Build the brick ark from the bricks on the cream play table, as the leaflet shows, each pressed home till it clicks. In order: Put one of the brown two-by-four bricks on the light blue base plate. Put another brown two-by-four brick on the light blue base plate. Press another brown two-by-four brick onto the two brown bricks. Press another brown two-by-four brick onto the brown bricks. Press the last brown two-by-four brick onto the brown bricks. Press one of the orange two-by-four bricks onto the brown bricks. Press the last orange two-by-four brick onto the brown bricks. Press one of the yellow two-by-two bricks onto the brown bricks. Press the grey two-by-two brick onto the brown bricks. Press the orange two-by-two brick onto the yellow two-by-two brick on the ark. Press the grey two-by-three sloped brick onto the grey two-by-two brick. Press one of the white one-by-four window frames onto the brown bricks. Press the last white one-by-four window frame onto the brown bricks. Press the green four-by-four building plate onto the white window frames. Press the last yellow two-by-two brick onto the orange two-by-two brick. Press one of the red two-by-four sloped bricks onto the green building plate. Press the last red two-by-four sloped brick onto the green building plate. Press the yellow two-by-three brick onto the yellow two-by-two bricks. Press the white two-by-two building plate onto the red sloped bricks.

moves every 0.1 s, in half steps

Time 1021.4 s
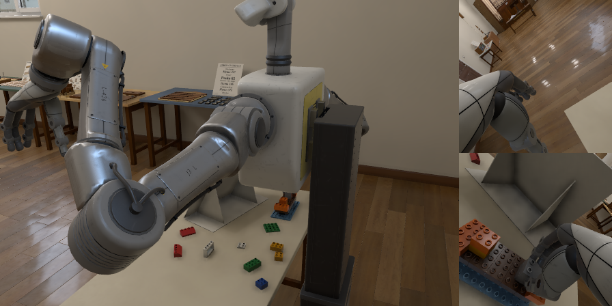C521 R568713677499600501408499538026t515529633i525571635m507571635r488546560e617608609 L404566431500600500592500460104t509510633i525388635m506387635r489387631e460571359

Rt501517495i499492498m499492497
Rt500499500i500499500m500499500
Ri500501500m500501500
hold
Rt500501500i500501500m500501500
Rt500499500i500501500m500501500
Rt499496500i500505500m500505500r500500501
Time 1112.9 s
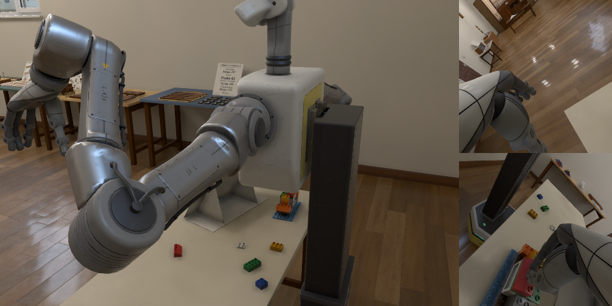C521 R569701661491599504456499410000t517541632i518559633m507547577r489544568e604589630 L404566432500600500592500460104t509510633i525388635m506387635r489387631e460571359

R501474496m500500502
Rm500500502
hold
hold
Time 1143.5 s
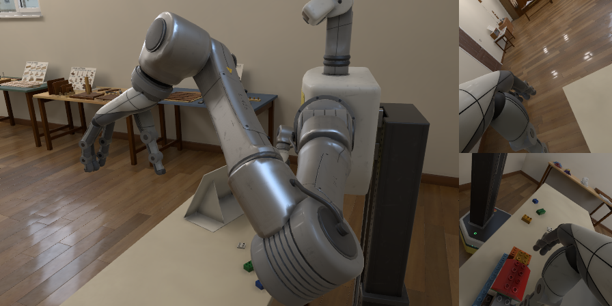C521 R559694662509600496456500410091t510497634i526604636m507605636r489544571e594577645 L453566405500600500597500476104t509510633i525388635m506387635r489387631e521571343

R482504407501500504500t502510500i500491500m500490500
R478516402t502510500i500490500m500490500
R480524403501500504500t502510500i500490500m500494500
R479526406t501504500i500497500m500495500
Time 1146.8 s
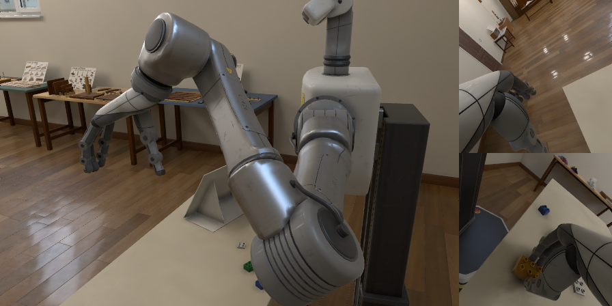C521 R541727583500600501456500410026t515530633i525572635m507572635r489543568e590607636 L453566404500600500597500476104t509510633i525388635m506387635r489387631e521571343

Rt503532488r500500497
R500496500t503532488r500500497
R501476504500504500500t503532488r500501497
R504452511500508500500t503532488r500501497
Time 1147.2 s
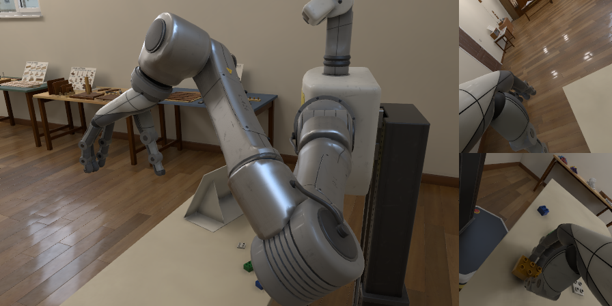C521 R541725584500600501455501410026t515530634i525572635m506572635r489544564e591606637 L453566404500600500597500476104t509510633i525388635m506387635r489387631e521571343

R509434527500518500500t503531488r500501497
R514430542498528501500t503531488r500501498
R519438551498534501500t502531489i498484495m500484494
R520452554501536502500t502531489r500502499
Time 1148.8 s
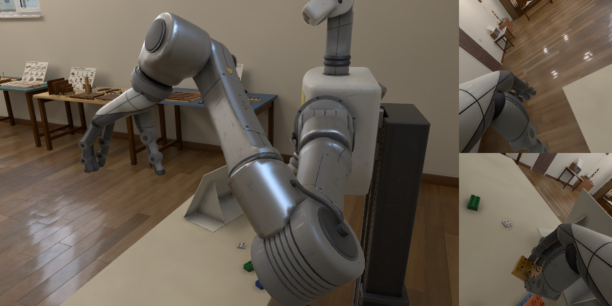C521 R553694627500600500401500489026t515530634i526571635m508572635r489547560e636582625 L454566404500600500597500476104t509510633i525388635m506387635r489387631e521571343

R518486555502538499500t502527491
R519488557500538500500t502527491
R519492557500538500500t502527491
R518496555502536499500t502526491
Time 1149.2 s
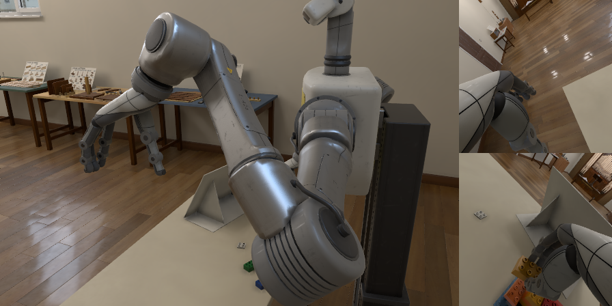C521 R556692639500600499401500516026t515529634i526571635m506571635r489547560e641582620 L454566404500600500597500476104t509510633i525388635m506387635r489387631e521571343

R516504549503534501500t501526491
R514512542503530501500t501526491
R510522530502520499500t501526491
R506526517502512499500t501526491
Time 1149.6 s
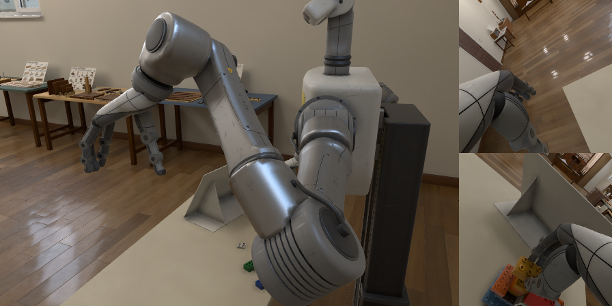C521 R559694648500600500407500536026t515529634i526571635m506571635r489547560e644587617 L454566404500600500597500476104t509510633i525388635m506387635r489387631e521571343

R503518508t501526491
Rt501526491
Rt501526491
Rt501526491
Rt501526491
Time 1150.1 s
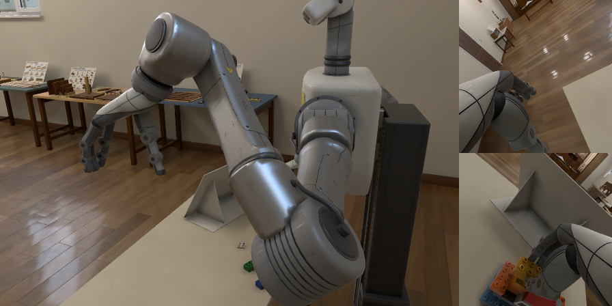C521 R559697649500600500407500538026t515529634i526571635m506571635r489547560e644590615 L454566404500600500597500476104t509510633i525388635m506387635r489387631e521571343

R504502501t501526491
R504506501t501526491
R504512501t501526491
R503516501t501526491
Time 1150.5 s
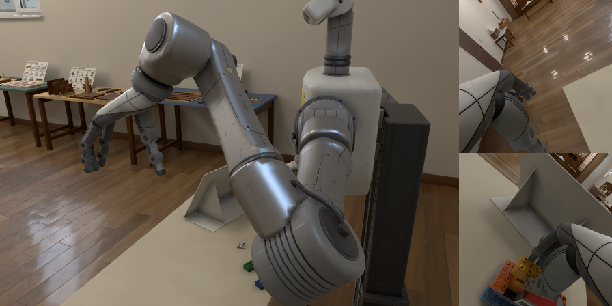C521 R559698649500600500407500538026t515529634i526571635m506571635r489547560e644591615 L454566404500600500597500476104t509510633i525388635m506387635r489387631e521571343

R501510502t501526491
R501504502t501526491
R503502501498500501500t501526491
R503504501t501526491
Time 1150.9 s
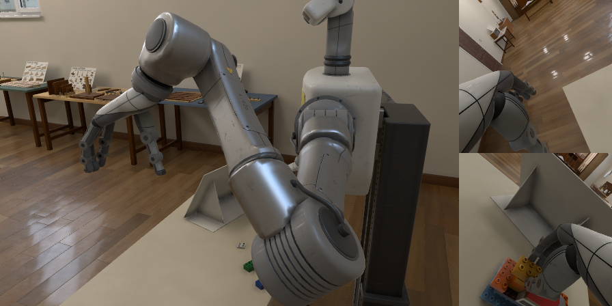C521 R559700649500600500407500538026t515529634i526571635m506571635r489547560e643593615 L454566404500600500597500476104t509510633i525388635m506387635r489387631e521571343

Rt501526491
Rt501527491
Rt501527491
Rt501527491
Rt501527491
R500498500t500527491
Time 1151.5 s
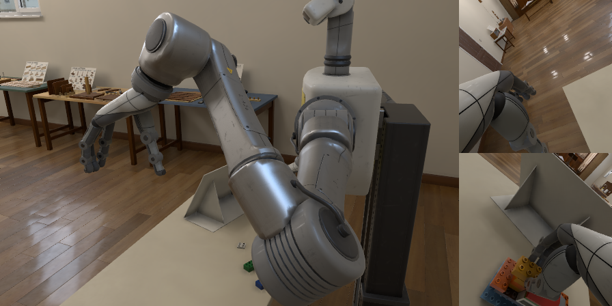C521 R560700650500600499407500538026t515529634i526571635m506571635r489547560e643593615 L454566404500600500597500476104t509510633i525388635m506387635r489387631e521571343

R498496501t500527491
R498498501t500527491
R500504500t500527491
R502508499t500527491
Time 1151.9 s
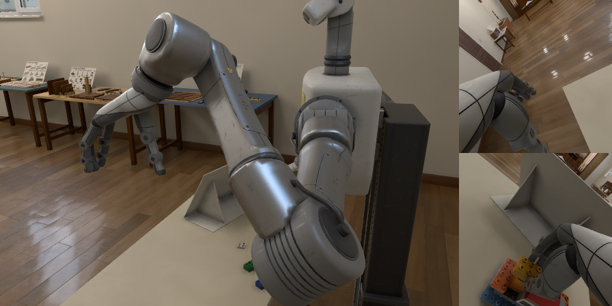C521 R559700650500600499407500538026t515529634i526571635m506571635r489547560e643593615 L454566404500600500597500476104t509510633i525388635m506387635r489387631e521571343

R502510499t500527491
R502516499t500527491
R502518499t500527491
R503516501500500500500t500528490i498486495m500486494
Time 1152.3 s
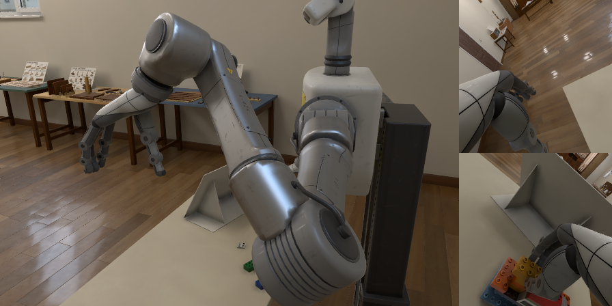C521 R559702650499600500407500538026t515529634i525571635m507571635r489547560e642594615 L454566404500600500597500476104t509510633i525388635m506387635r489387631e521571343

R503512501t500529490
R502506499t501530489i498485495
R502500499t501533488i498484495m499485494
Rt501533488
R502500499t501533488
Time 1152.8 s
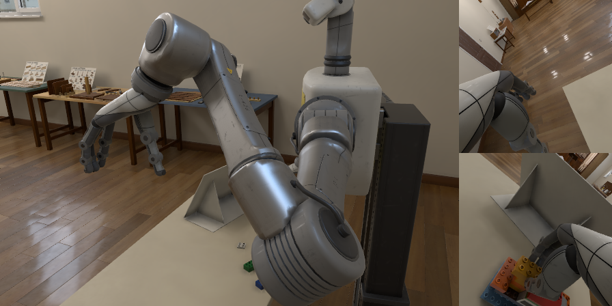C521 R559701650500600500407500538026t515529634i525571635m507571635r489547560e642594615 L454566404500600500597500476104t509510633i525388635m506387635r489387631e521571343

R502500499t501533488
Rt501532488
Rt500525492i498488497m499488496
Rt500509498i500496499m500496499
Rt500499500i500501500m501500500
Rm500501500
hold
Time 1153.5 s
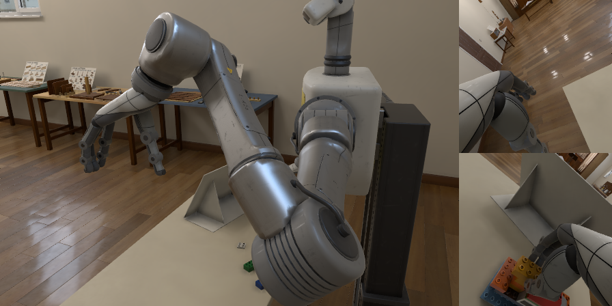C521 R559701650500600500407500538030t515527634i526573635m507573636r489547560e643594615 L454566404500600500597500476104t509510633i525388635m506387635r489387631e521571343

Rt500499500i500501500m500501500
Rt500498500i500503500m500503500
Rt499493500i500507500m500507499r500499503
Ri500507500r500497506
Rt499496500i500504500m500504500r500497507
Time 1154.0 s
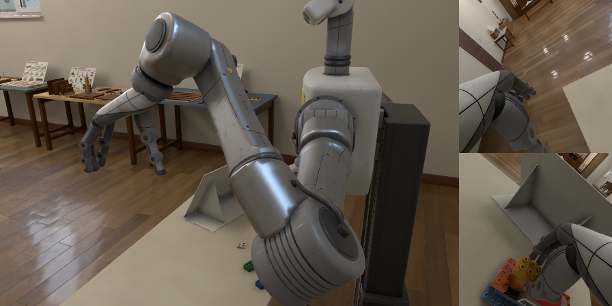C521 R559702650500600500407500538042t514522634i526580635m507579635r489545563e643594615 L454566404500600500597500476104t509510633i525388635m506387635r489387631e521571343

Rr500498507
hold
Rr500500503
hold
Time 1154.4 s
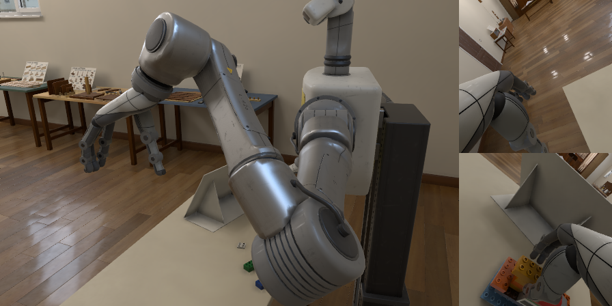C521 R559702650500600500407500538044t514520634i526581635m507581635r489543571e643594615 L454566404500600500597500476104t509510633i525388635m506387635r489387631e521571343

R500496500
R500488500
R502474499
R502456499
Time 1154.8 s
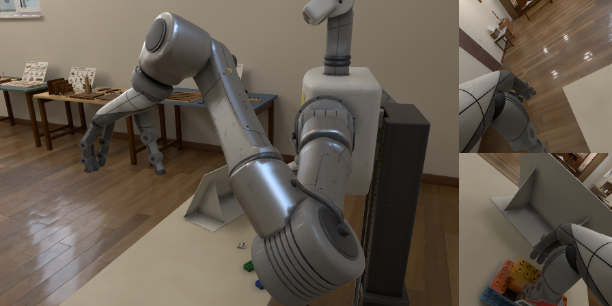C521 R559698650500600500407500538044t514520634i526581635m507581635r489543571e643592615 L454566404500600500597500476104t509510633i525388635m506387635r489387631e521571343

R502446499
R501462497
hold
hold
hold
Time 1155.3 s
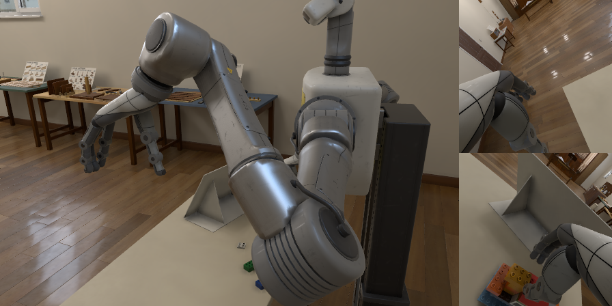C521 R559692650500600500407500538044t514520634i526581635m507581635r489543571e644585617 L454566404500600500597500476104t509510633i525388635m506387635r489387631e521571343

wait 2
Rt499497501i499505502m499495498
Rt498488502i497515502m498481487
Rt496478501i495524501m499469465
Rt497477498i493521498m500475456
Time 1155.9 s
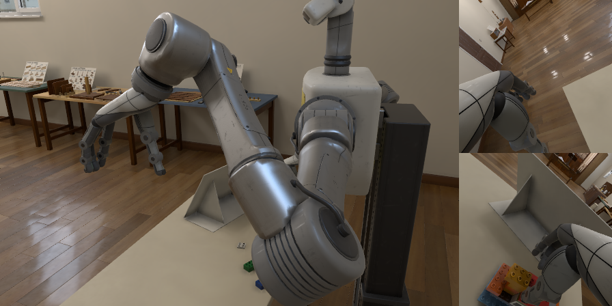C521 R559692650500600500407500538055t511507636i523598638m505558618r489543571e644585617 L454566404500600500597500476104t509510633i525388635m506387635r489387631e521571343

Rt498483497i494514497m501489464
Rm501497485
Rm501499494
Rm500500497
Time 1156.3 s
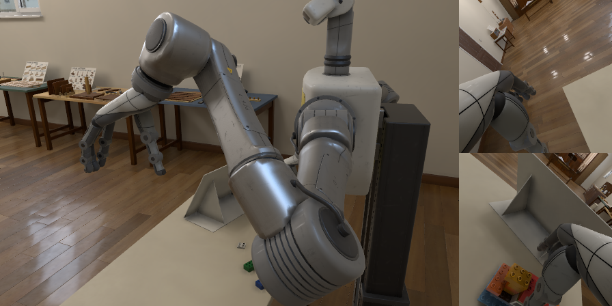C521 R559692650500600500407500538072t509490633i517610635m507546583r489543571e644585617 L454566404500600500597500476104t509510633i525388635m506387635r489387631e521571343

R499498498t501504501i500499500
R486492484t501507501i499496501
R470488466500498500500t502510500i500493500
R451496442500496500500t502510500i500493499
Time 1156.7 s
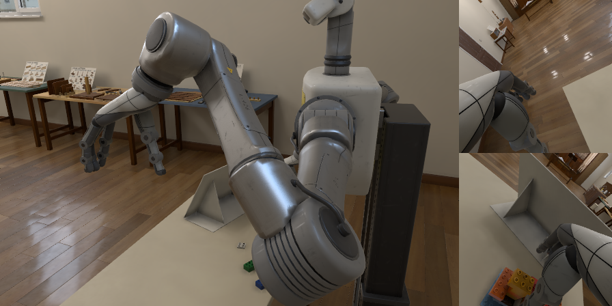C521 R556690646500600500407500537061t510498634i516603637m506547581r489543571e644586617 L454566404500600500597500476104t509510633i525388635m506387635r489387631e521571343

R437506426500496500500t502510500i500494499e482536504
R433514419500496500500t502510496i500494498
R431520420500496500500t503510493i500492496
R433524419500496500500t503510490i500490492
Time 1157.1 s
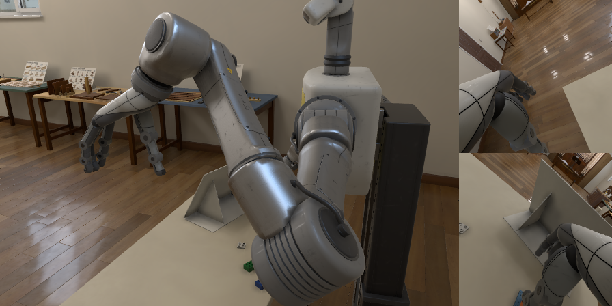C521 R542693630500600500406500535041t513512630i517593634m506547581r489543571e639596617 L454566404500600500597500476104t509510633i525388635m506387635r489387631e521571343

R433528419500496500500t502509492i500491490
R433530419500496500500t502509496i500491493
R434532423500496500500t501507498i500491496
R436536422498496501500t501505499i500496499e449578481
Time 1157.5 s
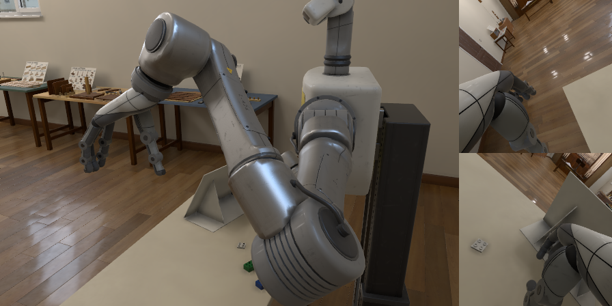C521 R527700612500600501405500532024t515523622i517580624m506547581r489543571e631614613 L453566404500600500597500476104t509510633i525388635m506387635r489387631e521571343

R437540424498496501500i500497500e446576476
R437544426500496500500t498495503i500498500m500500499
R440546427500496500500t499502501i502489497m500500497r500500498
R450550439t499497499i500498500m501500500r500500501
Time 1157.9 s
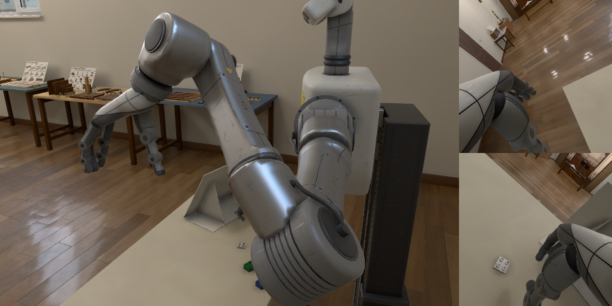C521 R514710596500600500404500530021t515523624i518574623m506547579r489543571e619631606 L453566404500600500597500476104t509510633i525388635m506387635r489387631e521571343

R461550452500498500500t500500498m500500501r500500501
R475546470t500502499
R489536485499498503500t501509499i501494498m500500499r500500499
R499520496t501515497i502486495m500500497r500500497
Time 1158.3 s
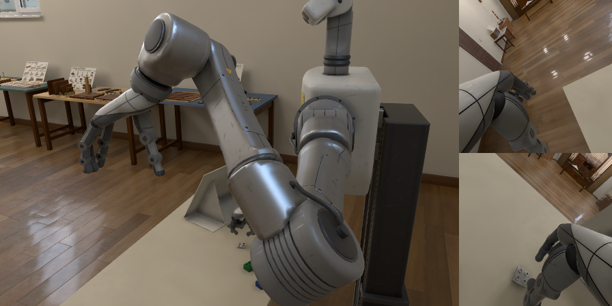C521 R507720589500600500404500528017t516526622i518573623m507547580r489543571e613640598 L453566404500600500597500476104t509510633i525388635m506387635r489387631e521571343

Rt500501500i500502500m500500501r499500500
Rt499495501m500500502r500500501
hold
hold
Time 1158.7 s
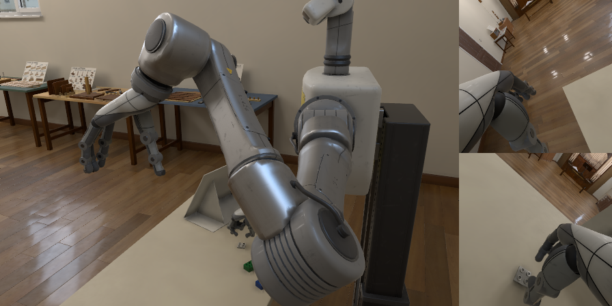C521 R507720589500600500404500528017t516527622i518575623m507547580r489543571e613640598 L453566404500600500597500476104t509510633i525388635m506387635r489387631e521571343

hold
R503500501
R503500503
hold
hold
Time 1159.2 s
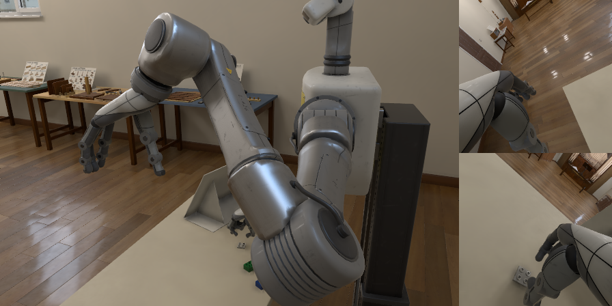C521 R507720589500600500404500528018t516527622i518575623m507547580r489543571e613640598 L453566404500600500597500476104t509510633i525388635m506387635r489387631e521571343

hold
R502504499
R501512497
R501524497
R500534500
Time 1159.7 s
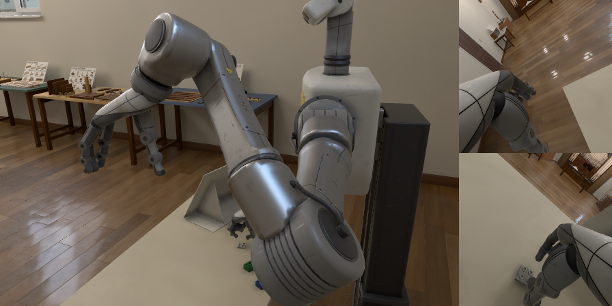C521 R507723588500600500404500528018t516526622i518575623m507547580r489543571e612641596 L453566404500600500597500476104t509510633i525388635m506387635r489387631e521571343

R501540502e488512489
R502540499500498500500e488512489
R503528501
R503514501
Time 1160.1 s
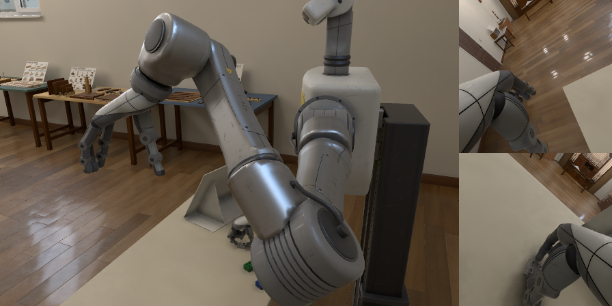C521 R507731589500600500404500527018t516526622i518575623m507547580r489543571e610644594 L453566404500600500597500476104t509510633i525388635m506387635r489387631e521571343

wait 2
R503500501
hold
Rt500502500i500499500
Rt501505500i500496500
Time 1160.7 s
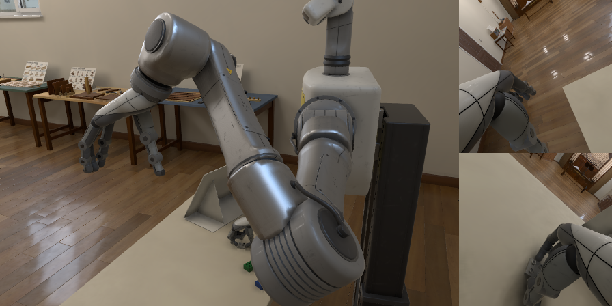C521 R507732589500600500404500527018t516527622i518575623m507547580r489543571e610644593 L453566404500600500597500476104t509510633i525388635m506387635r489387631e521571343

hold
Rt501505500i501496500
Rt500502499i500498499m500500499
Rt500504499i500496499m500500497r500500498
Rt500504499m500500497r500500497
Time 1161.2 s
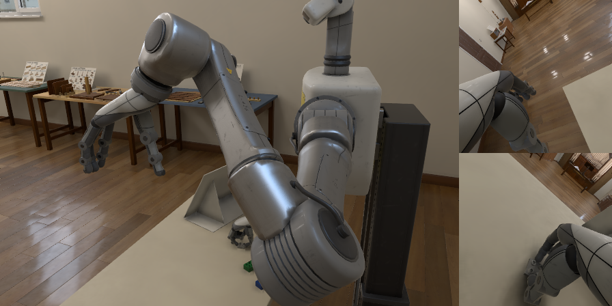C521 R507732589500600500404500527013t516530622i518572623m507547579r489543571e610644593 L453566404500600500597500476104t509510633i525388635m506387635r489387631e521571343

Rt500505499i501495499m500500497r500500497
Rt500505499m500500497r500500497
Rt500505499r500501498
Rt500505499m500501498r500501498
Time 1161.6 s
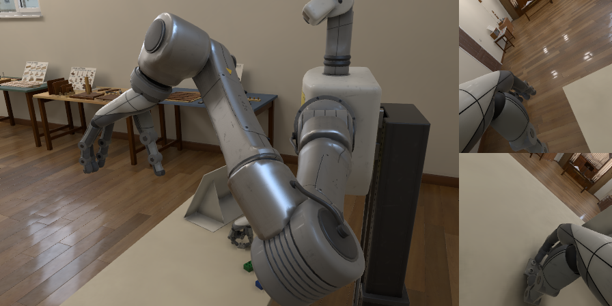C521 R507732589500600500404500527013t516530622i518571623m507547575r489544566e610644593 L453566404500600500597500476104t509510633i525388635m506387635r489387631e521571343

hold
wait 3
R503494501
R503488501
R503478501t500506499
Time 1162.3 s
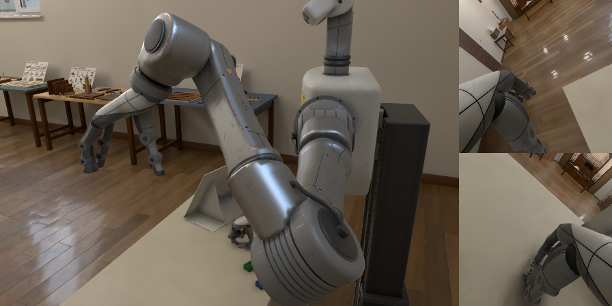C521 R507731589500600500404500527013t516531622i518572623m507548574r489544566e610643594 L453566404500600500597500476104t509510633i525388635m506387635r489387631e521571343

R503466503t501506498i501494498m500500499r500500499
R510454511500502500500t501507498i501493498m500500498r500501498
R517444520t501508498i501492497m500500497
R521444527
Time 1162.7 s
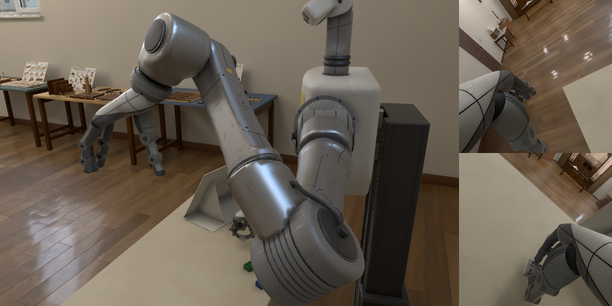C521 R509721591500600500404500528012t516531622i518572624m507548572r489545564e614639598 L453566404500600500597500476104t509510633i525388635m506387635r489387631e521571343

R527448531500502500500t501510497i501490496m500500498r500501498
R529452537e528456539
R532456540500502500500t501510497i502489496m500501498r500501498e528452539
R534460544500502500500e528452535
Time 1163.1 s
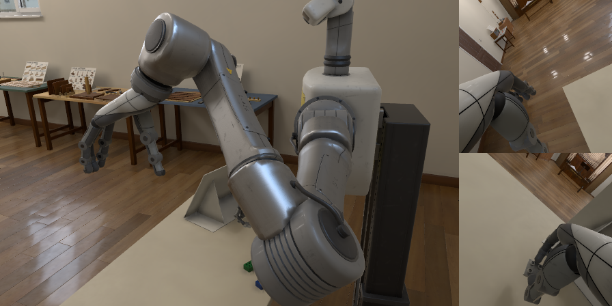C521 R515711598500600500404500529013t516531622i518572624m507548570r489546562e620630606 L453566404500600500597500476104t509510633i525388635m506387635r489387631e521571343

R535464543500504500500e530452528
R538466544e530450526
R539466546500502500500
R539470546500502500500
